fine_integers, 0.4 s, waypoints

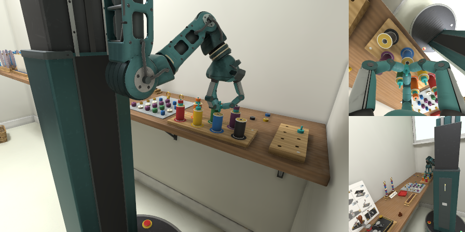R 196 236 88, 0 0 -100, -97 -25 0, 12, tips 0 -15 136, 12 7 136, -12 7 136. Base. Camera 373 -322 278, -49 80 -36, 85 53 3
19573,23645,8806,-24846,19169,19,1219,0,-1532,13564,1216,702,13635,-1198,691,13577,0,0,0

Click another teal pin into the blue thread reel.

19502,23498,7892,-24848,19166,17,0,0,-993,13245,393,89,13024,-488,186,12972,-2,-1,1
